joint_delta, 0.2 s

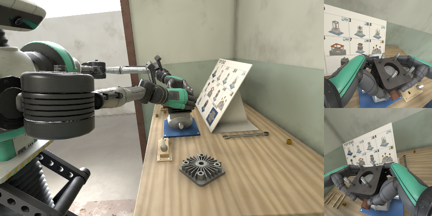R joints 91 11 -99 89 21 -36 142, 536 236 137, 5 85 -52, 100 -5 2, 96, tips 14 -7 124, 20 104 123, 2 103 125, -14 102 122, -28 101 104. L joints 51 77 -49 91 132 -45 1, 542 304 137, -4 -78 -62, -100 6 -1, 95, tips 15 11 123, 20 -100 125, 4 -98 127, -12 -94 122, -28 -97 106. Torso joints 249. Base. Camera 498 -510 347, -4 95 -30, 100 2 -9

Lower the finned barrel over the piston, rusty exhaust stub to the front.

R501499498498502500501483t505535501i501482504m502478500r501494501l500500500 L518503473500510512490482t500468503i501518503m500519498r500500500l501501501 B500500500
